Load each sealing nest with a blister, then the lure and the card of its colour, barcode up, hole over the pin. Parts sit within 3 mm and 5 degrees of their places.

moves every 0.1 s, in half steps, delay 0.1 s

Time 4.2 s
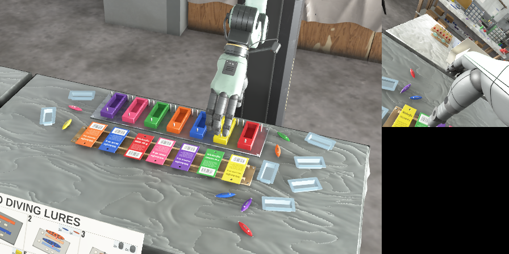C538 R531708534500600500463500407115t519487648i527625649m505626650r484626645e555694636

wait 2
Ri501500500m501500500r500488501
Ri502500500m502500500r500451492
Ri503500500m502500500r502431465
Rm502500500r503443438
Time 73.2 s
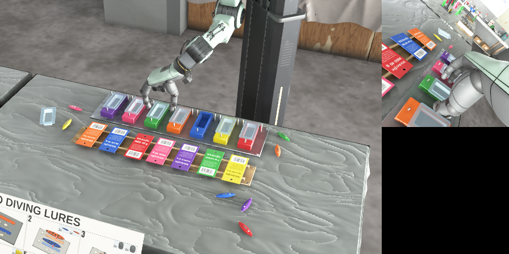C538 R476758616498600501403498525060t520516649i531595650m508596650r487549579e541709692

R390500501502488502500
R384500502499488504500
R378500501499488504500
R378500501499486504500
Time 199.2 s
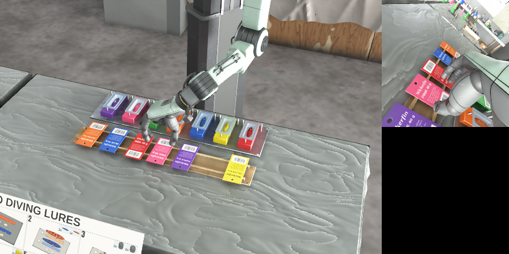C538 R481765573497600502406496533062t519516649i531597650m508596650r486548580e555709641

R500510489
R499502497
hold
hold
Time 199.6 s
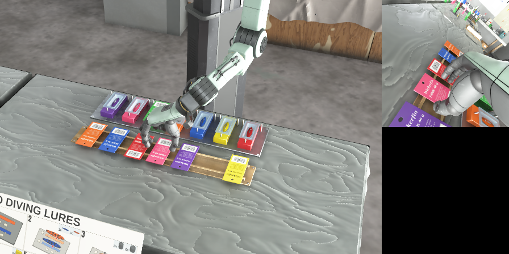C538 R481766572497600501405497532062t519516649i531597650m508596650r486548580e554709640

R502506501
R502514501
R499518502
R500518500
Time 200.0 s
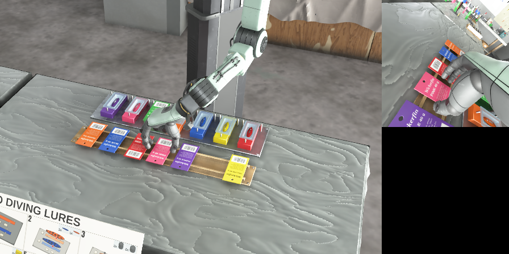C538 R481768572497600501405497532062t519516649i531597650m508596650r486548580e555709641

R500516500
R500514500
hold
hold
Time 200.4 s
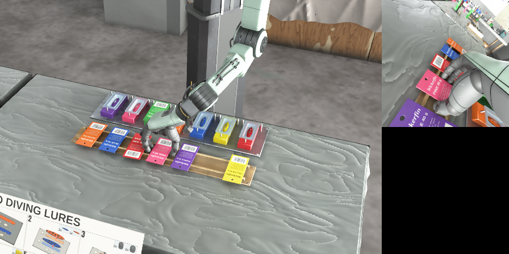C538 R481771572497600501405497532062t519516649i531597650m508596650r486548580e555709640

hold
Rt500503500i500496500m500496500
R500502500501502498500t500505500i500495500m500494500
Ri500495500m500494500
R500502500502500501500t500504500i500496500
Rt501502499i499499499m500499499r500500499
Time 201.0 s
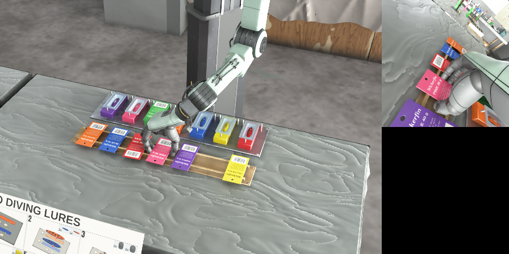C538 R481771572498600501406498533055t519517649i531592650m508592651r486548580e554708640

Rr500501498
Rr500501497
hold
R500498500
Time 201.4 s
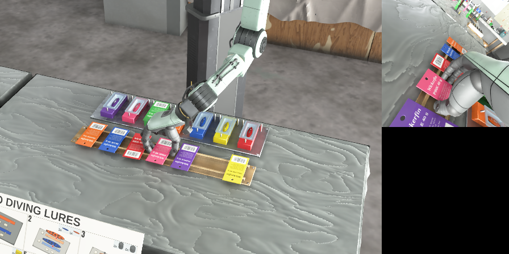C538 R481772572498600501406497533056t519517648i530592649m508592650r486549577e554708640

R500486500
R500472500
R499454502
R497444507t499503500r500500499
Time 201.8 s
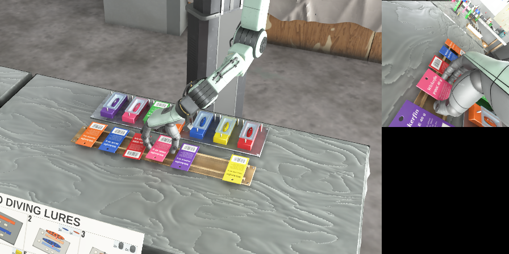C538 R481766572497600502406497533056t520517648i530592649m508592650r486549577e554709640

R488454523
R479472545
R468486571
R457496592
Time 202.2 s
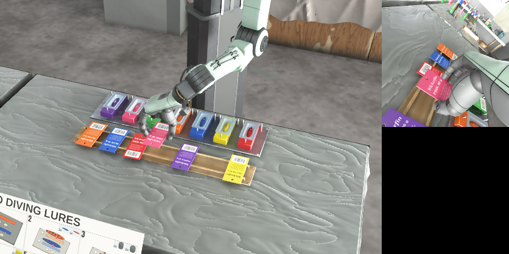C538 R476758582498600501406497533055t519517648i530592649m508592650r486549576e556709646

R451500605499500502500
R449500611
R448500613
R449500611
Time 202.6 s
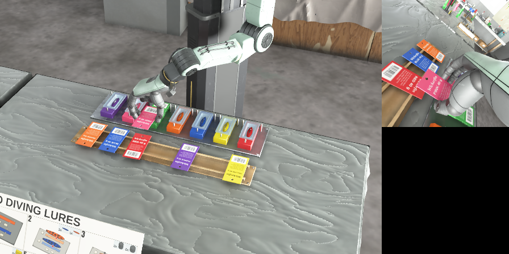C538 R465758605498600500405498533055t519518648i530592649m508592650r486549576e562710654

R455500601
R459502587
R471512564
R482520538
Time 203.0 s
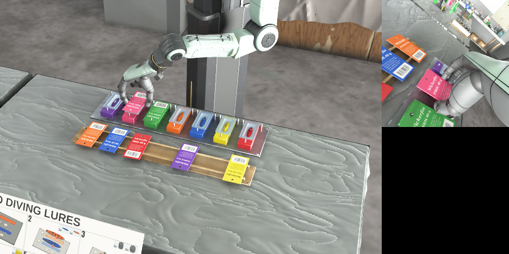C538 R457759623498600500406498533055t519518648i530592649m508592650r486549576e565710655

R490524518
R498522506
R500514500
hold
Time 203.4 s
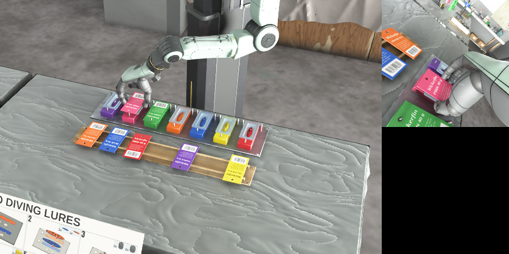C538 R455764627497600501406497533055t519518648i530592649m508592650r486549576e566709655

hold
hold
R501502498500498500500
hold
R500504500
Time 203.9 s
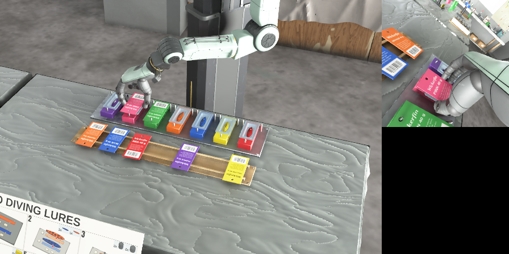C538 R455764626497600501405497532055t519518648i530592649m508592650r486549576e566709655

R500508500
R500514500
R500516500
R500512500
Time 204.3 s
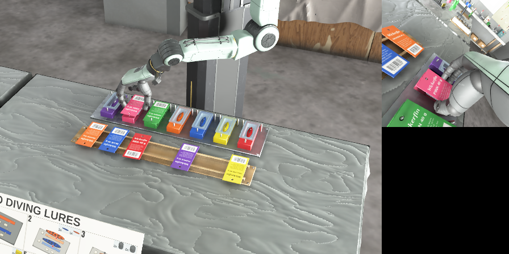C538 R455766626497600501405497532055t519518648i530592649m508592650r486549576e566709655

R500508500
hold
hold
hold
Rt500501500
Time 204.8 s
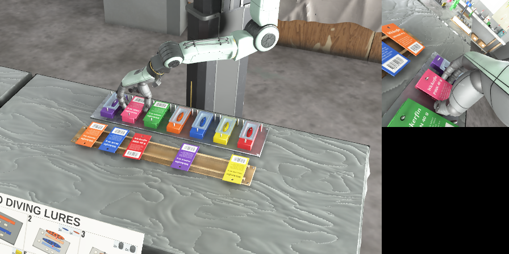C538 R455768626497600501405497532056t519517648i530592649m508592650r486549576e566709655

Rt499500500i500499500m500499500
Rt500499500i500501500m500501500
hold
Rt500499500i500502500m500502500
Rt500498500i500502500m500502500
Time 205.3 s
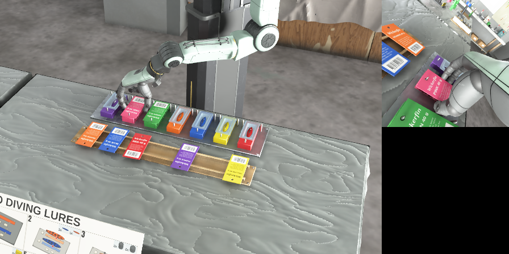C538 R455768626497600501405497532058t518516648i530593649m508593650r486549576e566709655

R500498500m500502500
R500488500t501500500i500502500m500502500r500500502
R498474499r500499503
R493462495m500501500r500499503
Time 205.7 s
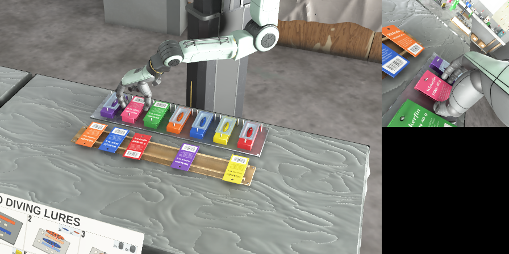C538 R455765626497600501405497532061t519515648i530596649m508596650r486549578e566709655

R485456485
R470470468r500500501
R453488452
R434496435
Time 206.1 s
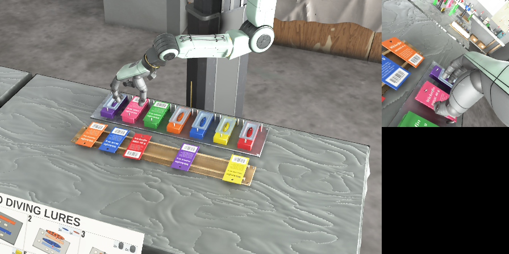C538 R449758620497600501405497532061t519515648i530596649m508596650r486548579e558709651

R424500422
R418502417
R420504418
R429518427
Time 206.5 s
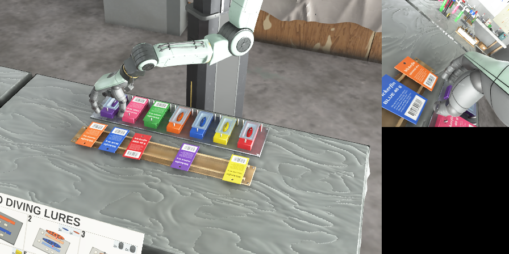C538 R431759602497600501405497532061t519516648i530596649m508596650r486548579e537706639

R443532441
R461532459
R476524475
R489514491
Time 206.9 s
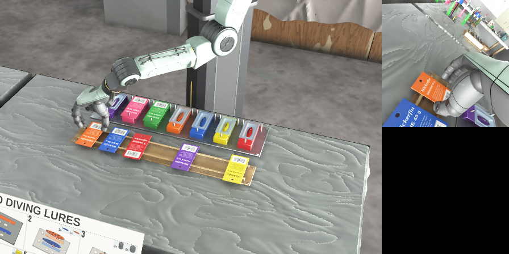C538 R421765592498600502405497532061t519516648i530596649m508596650r486548579e526701631

R498504499
hold
hold
R502508501500502500500
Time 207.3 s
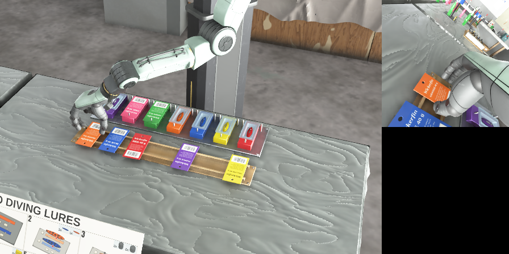C538 R421766592497600501405497532061t519516648i530596649m508596650r486548579e526700631

R502514501
R500518500
R500518500
R499516502
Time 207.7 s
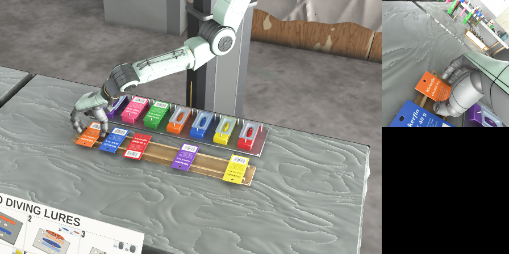C538 R421770592497600501406497533061t519516648i530596649m508596650r486548579e525700631

R500512500
R502508501
hold
hold
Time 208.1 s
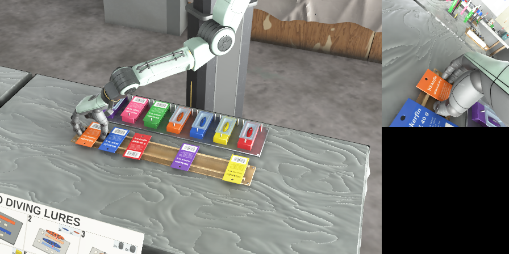C538 R421771592497600501406497533061t519516648i530596649m508596650r486548579e525700630

Rt500502500i500499501m500498500
Rt500505500i500495501m500495500
Rt500505500m500495500
Rt500505500i500495500m500495500
Rt500502500i500499500m500499500
